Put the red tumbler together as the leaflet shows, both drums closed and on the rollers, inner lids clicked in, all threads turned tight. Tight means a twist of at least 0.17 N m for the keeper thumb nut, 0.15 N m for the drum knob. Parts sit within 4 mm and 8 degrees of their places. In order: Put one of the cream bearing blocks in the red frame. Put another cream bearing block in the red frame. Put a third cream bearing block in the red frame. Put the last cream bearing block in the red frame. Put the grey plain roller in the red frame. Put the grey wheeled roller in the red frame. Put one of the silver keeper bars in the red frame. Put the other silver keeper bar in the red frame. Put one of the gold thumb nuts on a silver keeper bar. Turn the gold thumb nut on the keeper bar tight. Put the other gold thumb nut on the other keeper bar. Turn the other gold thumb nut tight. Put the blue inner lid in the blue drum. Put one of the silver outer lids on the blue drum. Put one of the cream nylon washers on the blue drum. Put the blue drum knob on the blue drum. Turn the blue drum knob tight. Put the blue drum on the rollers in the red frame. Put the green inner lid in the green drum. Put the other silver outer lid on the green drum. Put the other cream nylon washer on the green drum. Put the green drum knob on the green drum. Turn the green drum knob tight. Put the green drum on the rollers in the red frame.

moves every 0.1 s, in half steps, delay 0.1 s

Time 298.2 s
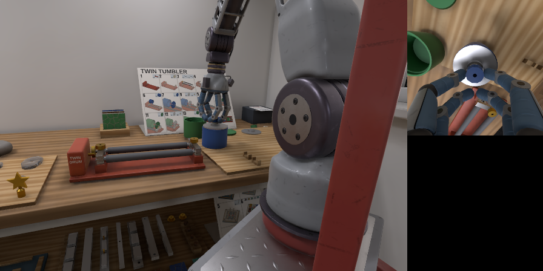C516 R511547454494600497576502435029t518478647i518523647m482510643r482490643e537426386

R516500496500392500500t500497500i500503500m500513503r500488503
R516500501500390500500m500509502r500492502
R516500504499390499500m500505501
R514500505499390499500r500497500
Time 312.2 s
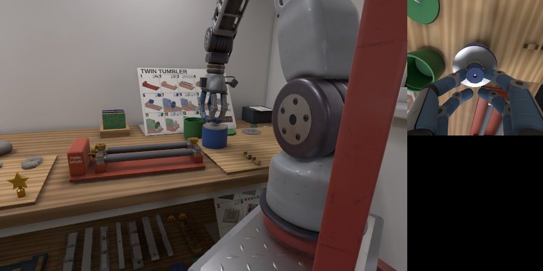C516 R510548455494600497545500411023t518481647i518520647m482511644r482489643e536426387

Rt500507498i499490497m500501501r500499501
Rt500505498i499492497m500504501r500496501
Ri499493498m500505502r500495502
Rt500502499i500496499m500502500r500498500
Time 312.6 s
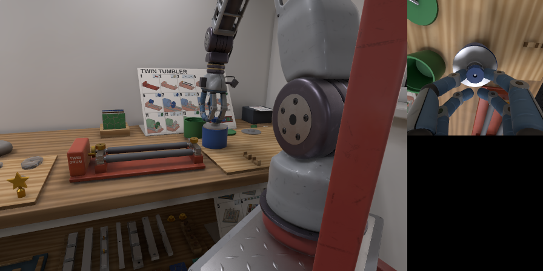C516 R510548455494600497544500410024t518481647i518520647m482512644r482489644e536426387

R500498500500498500500t500501500i500499500m500497499r500503499
R501498499500490500500t500499500i500501500m500497499r500503499
R501500499500478500500r500501500
R503500494500458500500t500499500i500501500m500501500r500499500
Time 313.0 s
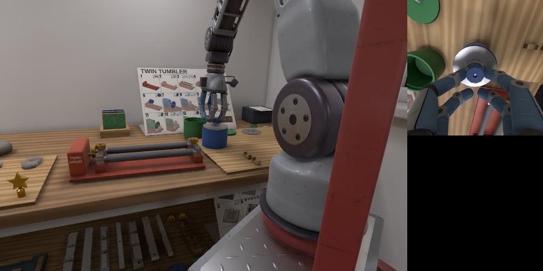C516 R510547455494600497549500413026t518479647i518522648m482511644r482489644e536426387

R506500491500434500500t500499500
R508500491500412500500t500495500i500504499m500506500r500495500
R513500493500398500500t500492500i500508499m500512502r500488502
R516500496499390501500t500494499i500506499m500513502r500487502
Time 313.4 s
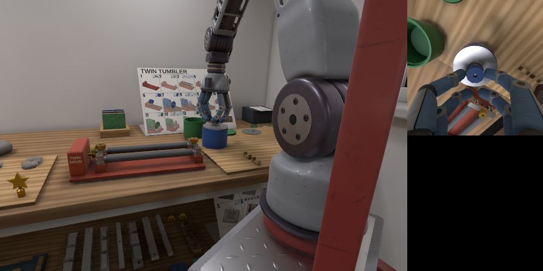C516 R512547454497600494587500451032t518476647i518524647m482514644r482486644e536426387

R517500497499388501500t500498500i500502500m500510502r500490502
R516500501500386500500t500501500m500506501r500494501
R514498503500386500500
R514500505500386500500i500499500
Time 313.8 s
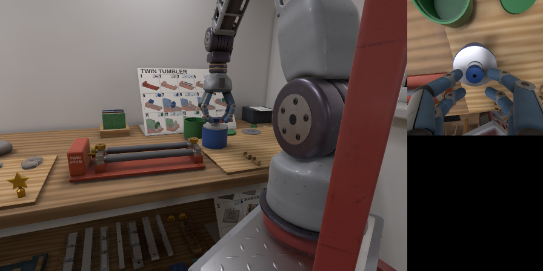C516 R515547453502600493595500532040t518472647i518528647m482526646r482475646e536426387

R513500510500388500500
R510500513500388500500
R507500515500386500500
R504500516499386501500
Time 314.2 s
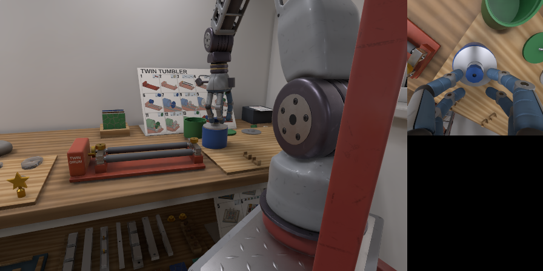C516 R518547456507600498539500592039t518473647i518527647m482526646r482474646e536426387

R500500517499386501500
R497500517500386500500
R495500514500388500500
R490500513500388500500
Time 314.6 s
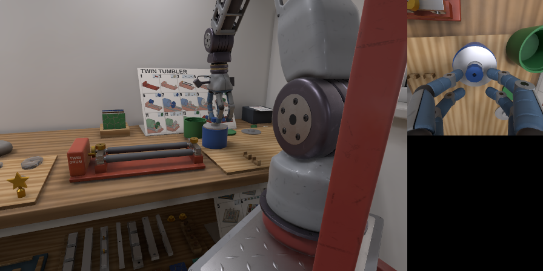C516 R518547459506600503456500590039t518473647i518527647m482526646r482474646e536426387

R487498510500386500500
R486498509499386501500
R486500506499386501500
R484502502500386500500
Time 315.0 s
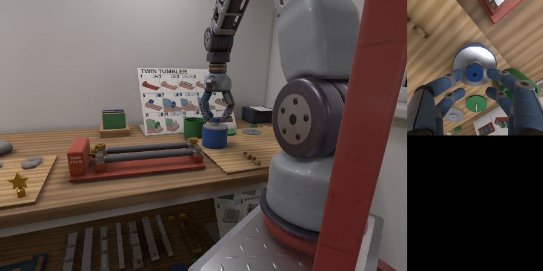C516 R515547462502600506403500526039t518473647i518527647m482526646r482474646e536426387

R483500497501386501500
R484498496500388503500
R487500493500388500500
R489500489500386500500
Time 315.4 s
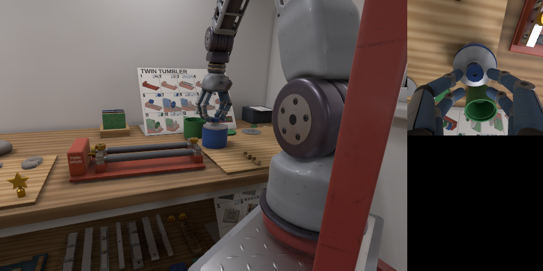C516 R512547461496600506417500445039t518473647i518527647m482526646r482474646e537426387

R491500486500386500500
R496500487500398500500
R497500489500418500500
R498500493500446500500
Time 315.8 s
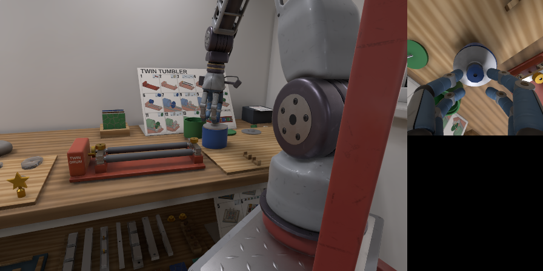C516 R510547458493600502480500402039t518473647i518527647m482526646r482474646e536426387

R499500496500476500500
hold
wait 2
Rt500504500i500496500m500497500r500503500
Rt500505500i500495500m500496500r500504500
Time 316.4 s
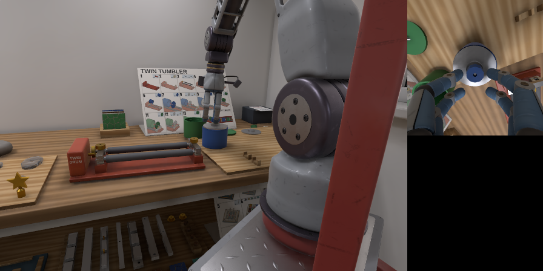C516 R509547457493600500497500400039t518473647i518527647m482526646r482474646e536426386

R500500500500502500500t500505500i500495500m500495500
R500500500500504500500t500505500i500495500m500496500r500504500
R501502501500510500500t500505500i500495500m500496500r500504500
R500504503500520500500t500501500i500499500m500496501
